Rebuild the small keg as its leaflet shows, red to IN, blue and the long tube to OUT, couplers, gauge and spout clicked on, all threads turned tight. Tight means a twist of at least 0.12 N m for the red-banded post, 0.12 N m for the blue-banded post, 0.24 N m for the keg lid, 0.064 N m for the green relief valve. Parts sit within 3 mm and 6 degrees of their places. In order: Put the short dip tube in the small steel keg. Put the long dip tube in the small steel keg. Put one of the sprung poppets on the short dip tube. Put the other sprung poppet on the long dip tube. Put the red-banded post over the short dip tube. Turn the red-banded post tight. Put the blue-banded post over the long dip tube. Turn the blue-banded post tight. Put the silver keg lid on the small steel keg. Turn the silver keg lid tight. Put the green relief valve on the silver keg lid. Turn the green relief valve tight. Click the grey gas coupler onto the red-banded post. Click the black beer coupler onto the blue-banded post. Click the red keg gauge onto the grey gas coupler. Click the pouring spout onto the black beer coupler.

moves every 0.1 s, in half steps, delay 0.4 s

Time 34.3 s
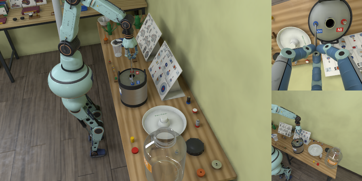C542 R477756612500600500552500585003t500489646i507504646m491505646e402655634

R500506500
hold
hold
hold
R497508499
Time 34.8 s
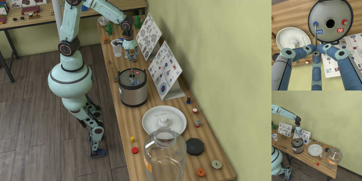C542 R477758612500600500552500585003t500489646i507504646m491505646e403655634

R497518499
R497528499
R497538497
R496550495
R496562495
R497566497
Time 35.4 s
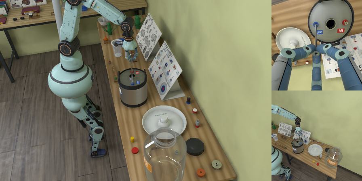C542 R477762611500600500552500585003t500489646i507504646m491505646e404656633

R497566499
R500564500
R500566500
R500568500i495498497m504496497
R500566500
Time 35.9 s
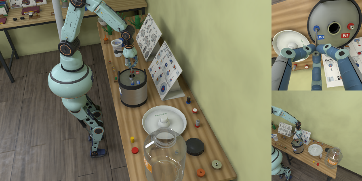C542 R476778611499600500552500585003t500489646i507504646m491505646e412659631

R500564500
R500562500
R500550500
R500532500
R500520500
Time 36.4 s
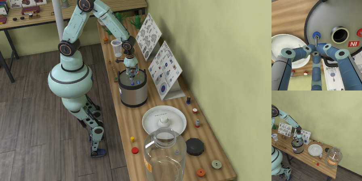C542 R476795611499600500552500585003t500489646i507504646m491504646e423666628

R500512500
hold
hold
hold
Rt500502499i498499499m503498499
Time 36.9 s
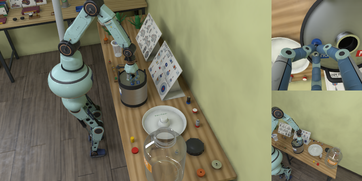C542 R476805611500600500552500585003t500489646i507504646m491504646e429670626

Rt500501500i499500500m501500500
Rt500498500i502501500m498501500
R500502500t500497500
hold
Rt500499500
Rt500501500
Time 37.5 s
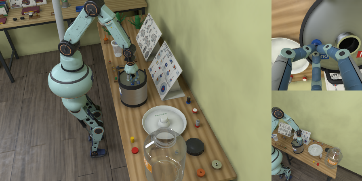C542 R476805611500600500552500585005t500489646i508505646m490505647e429670626

R500504500
R500506500t500495500i507504500m495503500
Rm495504500
hold
hold
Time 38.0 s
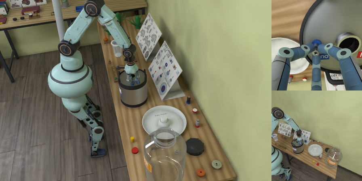C542 R476806611500600500552500585008t500487646i509505646m489505646e429671626

R500498500
R500494500
R500484500
R500470500
R497468499
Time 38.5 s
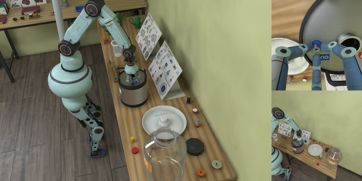C542 R476806611500600500552500585020t500482646i516509646m484509646e430671626

R499476498
R500488500
hold
hold
hold
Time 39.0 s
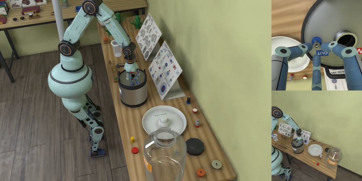C542 R476800610500600500552500585021t500482646i516509646m484509646e425667627

hold
hold
hold
hold
R495482519
